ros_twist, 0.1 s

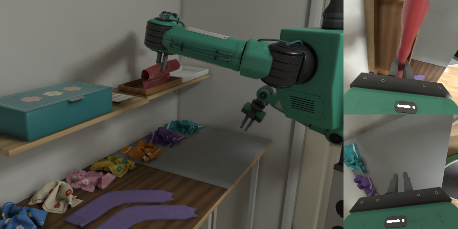R 547 -231 91, 39 14 -91, -86 -31 -41, 16. L 728 179 408, 16 6 -98, -93 -33 -17, 15. Base. Camera -526 1200 689, 72 -63 -30, -65 -76 3

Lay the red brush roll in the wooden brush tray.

right_twist: {linear: {x: 0.000, y: 0.000, z: 0.000}, angular: {x: 0.00, y: 0.00, z: 0.00}}
right_gripper: {position: 0.016}
left_twist: {linear: {x: 0.032, y: 0.006, z: -0.008}, angular: {x: 0.04, y: -0.10, z: 0.00}}
left_gripper: {position: 0.010}
cmd_vel: {linear: {x: 0.000, y: 0.000}, angular: {z: 0.00}}
